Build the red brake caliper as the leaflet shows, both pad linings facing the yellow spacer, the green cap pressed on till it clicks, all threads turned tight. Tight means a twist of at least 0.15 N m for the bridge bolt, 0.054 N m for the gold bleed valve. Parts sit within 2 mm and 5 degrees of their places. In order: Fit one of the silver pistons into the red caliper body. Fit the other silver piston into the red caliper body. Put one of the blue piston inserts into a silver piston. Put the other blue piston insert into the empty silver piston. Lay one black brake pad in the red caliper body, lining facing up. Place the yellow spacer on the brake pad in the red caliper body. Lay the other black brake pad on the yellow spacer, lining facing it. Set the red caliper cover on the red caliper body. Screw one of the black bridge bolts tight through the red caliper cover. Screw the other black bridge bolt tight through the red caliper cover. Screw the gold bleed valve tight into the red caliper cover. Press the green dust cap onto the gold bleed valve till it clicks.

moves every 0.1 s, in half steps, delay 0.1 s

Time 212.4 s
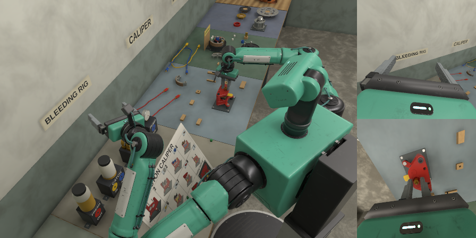C546 R548747554500600500405500530021e641694538 L431649413433506574574522564110e444712312

R502498499500380500500
R502498499500380500500
R502498499500382500500
R502498499500408500500
R503498500500454500500
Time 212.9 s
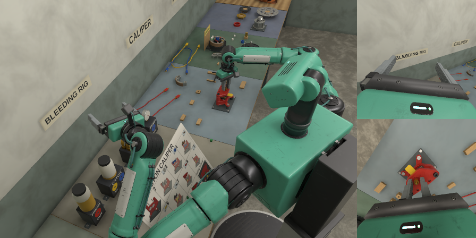C546 R548747553500600500428500431021e641693538 L431649413433506574574522564110e444712312

hold
hold
hold
R502498499500500500488
hold
hold
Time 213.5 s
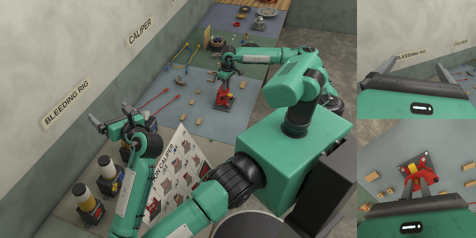C546 R548747554500600499436500423020e641693538 L431649413433506574574522564110e444712312

hold
R502498499501526502500
R502498499501574502497e496496501
R502498499500608500505
R502498499500618500500
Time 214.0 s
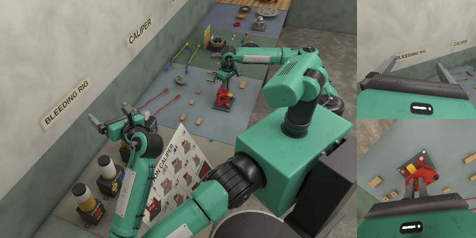C546 R548747553500600500414500450012e641693538 L431649413433506574574522564110e444712312

R502498499500620500500
R502498499500622500500
R502498499500620500500e500500500
R502498499500622500500
R502498499500622500500
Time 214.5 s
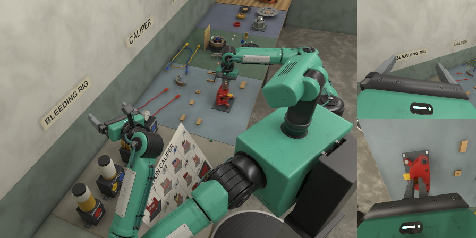C546 R548747553500600500416500554012e641693538 L431648413433506574574522564110e444712312

R502498499500620500500
R502498499500620500500
R502498499500620500500e496496501
R502498499500622500500
R502498499500622500500
